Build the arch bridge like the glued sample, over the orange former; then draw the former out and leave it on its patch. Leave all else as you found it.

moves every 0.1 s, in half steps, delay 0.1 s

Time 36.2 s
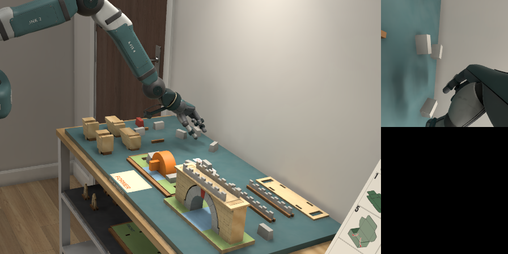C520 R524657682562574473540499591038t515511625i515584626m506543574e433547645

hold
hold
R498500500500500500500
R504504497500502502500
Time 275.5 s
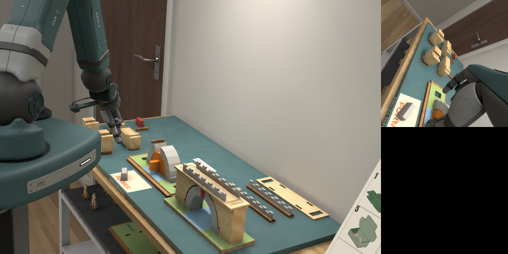C520 R461639613534594503491500600038t515510624i516583625m507543574e438508548

R498576500
R502560500
R502532502
R500510500
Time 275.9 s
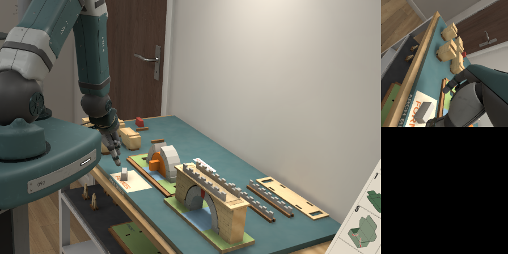C520 R461656614535594503490500599038t515510624i516583625m507543574e442520561

hold
hold
R506520501502500500500
R514540501502502498500
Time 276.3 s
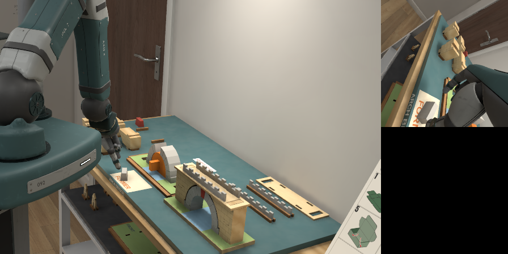C520 R461657614535594504490500599038t515510624i516583625m507543574e442521562

R516542501
R512532500500502500500
R510522498500502500500
R508518499500502500500t500507500i499495500
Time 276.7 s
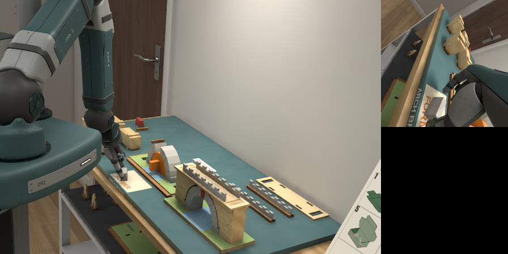C520 R464665614536593504491500600038t515510624i516583625m507543574e445528567

hold
Ri500495500
Rt500504500i500495500
Rt500503500i500495500
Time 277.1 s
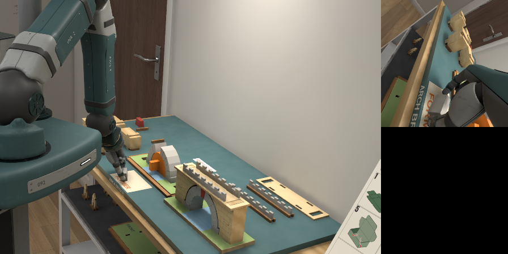C520 R465667614536593503492500600030t515516624i515578625m507543574e446530568

Rt500503500i500495500
Rt500504500i500495500
Rt500504500i500495500
Rt500501500i500498500
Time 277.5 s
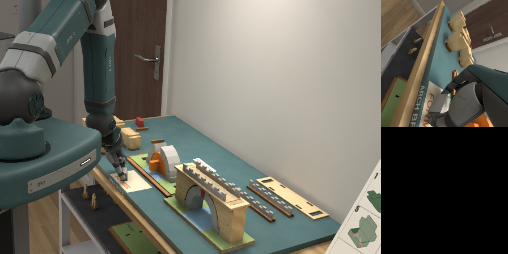C520 R465667614536593503492500600023t515520625i515572626m507543574e446530568

Rt501503499i501496499m500500499
Rm500500497
Rt500505499i500495499
Rm500500497
R500490500503506504500i500496500m500500497
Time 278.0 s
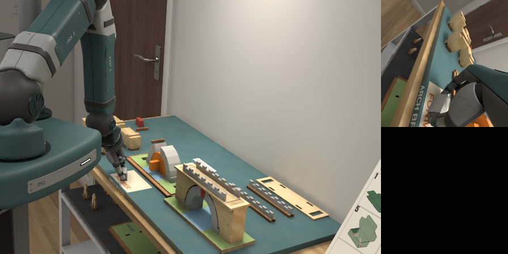C520 R465667614536593503492500600023t515520624i515571625m507544572e446530568

R502482500508514509500
R504484497515526518500
R506488497521536527500
R508492497526542530500
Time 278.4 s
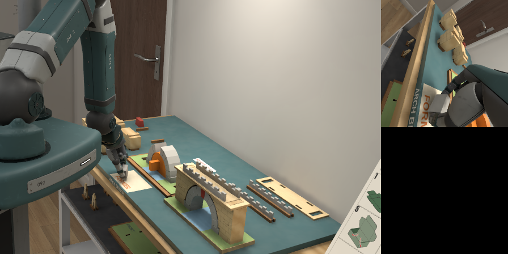C520 R465665614529595505503493600022t515520624i515572626m507544569e447529567

R508494497528544532500
R505494495528544534500
R507494495529542535500
R507498493531540535500
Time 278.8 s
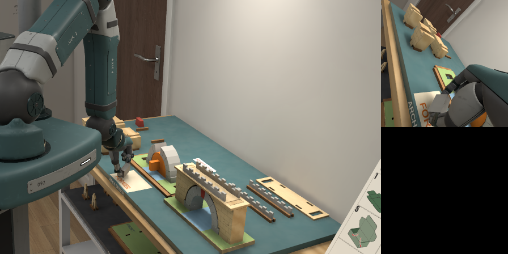C520 R466663614509598519538479590022t515520624i515572626m507544569e449530567

R507504493531540535500
R507508495531538537500
R505510493531536537500
R504510491533536537500
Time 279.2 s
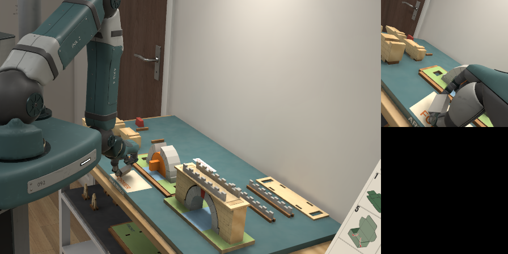C520 R466663613492591541569475568022t515520624i515572626m507544569e453535569

R504512491535534538500
R503512493536532540500
R503514493534530541500
R503512493533526537500
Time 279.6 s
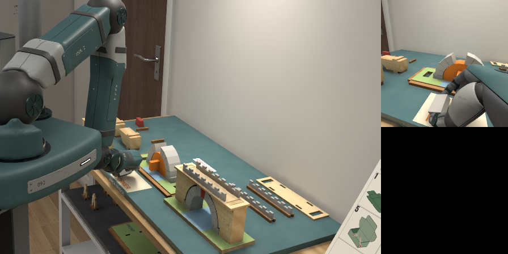C520 R467665613481573566589485542022t515520624i515572626m507544569e457545573

R501512496530522533500
R501514496518514521500
R502514498503504508500
R500508502487496496500
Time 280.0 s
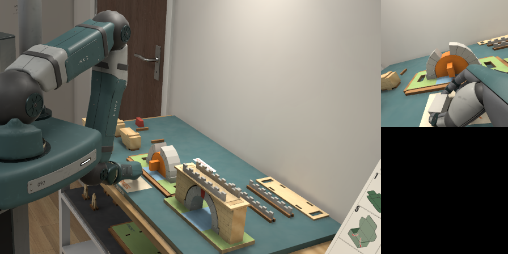C520 R467667613478554581596499526022t515520624i515572626m507544569e459555576

R501500504472490491500
R501496504465486488500
R501494504465482488500
R499494506467480488500
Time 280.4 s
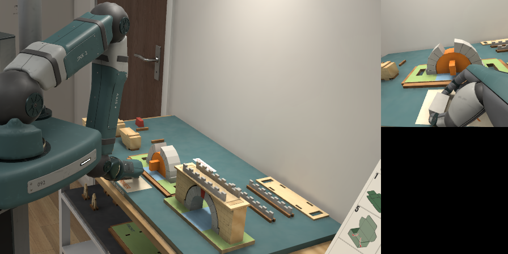C520 R467668613477567570595500532022t515520624i515571626m507544569e458548574

R499496506467478488500
R499496506469478485500
R499496506471476485500
R499496506473474485500
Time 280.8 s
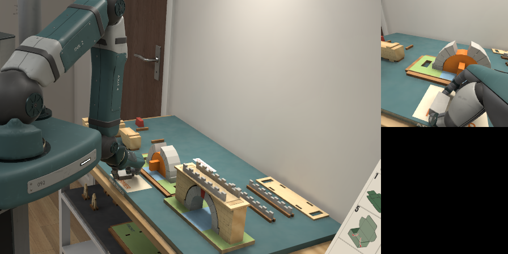C520 R467668613475584548589500547022t515520624i515572626m507544569e455538570

R497496507475472484500
R497498505479470483500
R497498505480470481500
R497498505481470483500
